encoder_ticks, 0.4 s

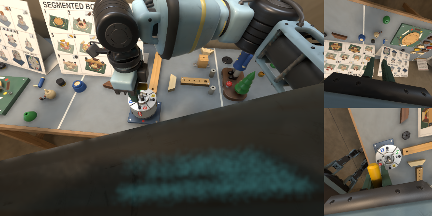R joints 100 15 -83 108 89 -97 -155, 369 -5 193, 0 0 -100, 92 -38 0, 18. L joints 146 77 -118 122 81 -72 25, 467 380 315, 58 -1 -82, 30 94 19, 21. Torso joints 495. Base. Head -15 60. Camera 108 -17 543, 48 -13 -87, -26 -97 0
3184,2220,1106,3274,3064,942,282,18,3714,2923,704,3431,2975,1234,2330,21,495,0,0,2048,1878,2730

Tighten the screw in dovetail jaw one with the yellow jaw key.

3172,2222,1096,3272,3048,952,285,0,3714,2923,704,3431,2975,1234,2330,21,495,0,0,2048,1878,2730
